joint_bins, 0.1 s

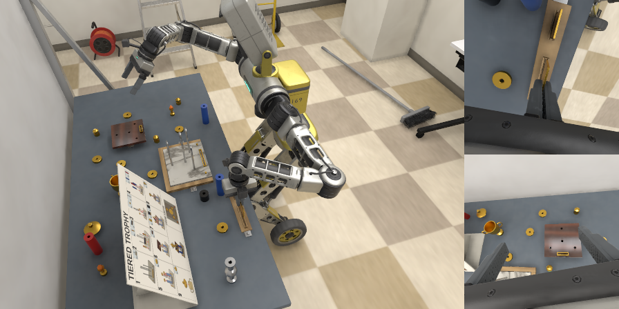R joints 108 31 -75 92 -107 86 49, 562 -97 321, 67 13 -73, 20 -98 0, 110. L joints 121 104 -113 131 -91 100 -61, 267 400 79, 1 0 -100, -100 -1 -1, 2. Torso joints 277. Base. Camera 451 1104 1106, -16 -67 -73, -96 27 -4

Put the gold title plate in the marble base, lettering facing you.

128 128 128 128 128 128 128 255 131 116 135 130 141 132 142 0 128 128 128 128
